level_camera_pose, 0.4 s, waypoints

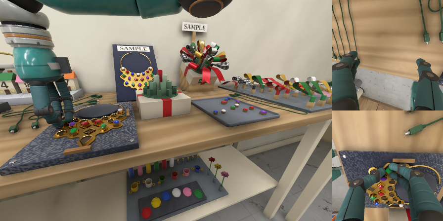R -244 123 243, -1 100 0, -38 0 93, 7, tips 0 -13 145, 12 11 147, -12 10 146. L -448 59 177, -25 97 -7, 92 26 29, 126, tips 0 75 146, 12 -74 147, -12 -74 147. Base. Head -16 23. Camera 1010, 0 38 92, 100 0 0
R439531311499600500462500593007t500500500i500500500m500500500 L388515294475597493592526529126t500500500i500500500m500500500 B500500500 E500500

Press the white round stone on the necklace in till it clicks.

R439531311499600499462500593009t500498500i500502500m500502500
